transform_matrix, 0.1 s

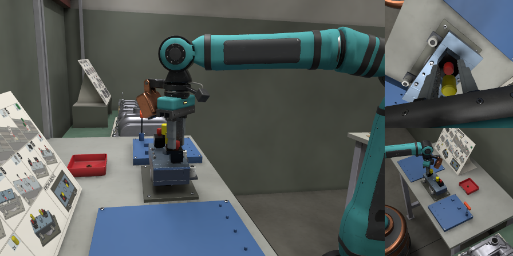R 543 -4 1020, 0 0 -100, 42 91 0, 31. Camera 450 753 1241, 7 -97 -23, -100 -8 3
matrix: -0.908 0.420 -0.001 0.543 0.420 0.908 0.001 -0.004 0.001 0.000 -1.000 1.020; gripper: 0.031

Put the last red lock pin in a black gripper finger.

matrix: -0.908 0.420 0.000 0.543 0.420 0.908 0.001 -0.005 0.001 0.001 -1.000 1.053
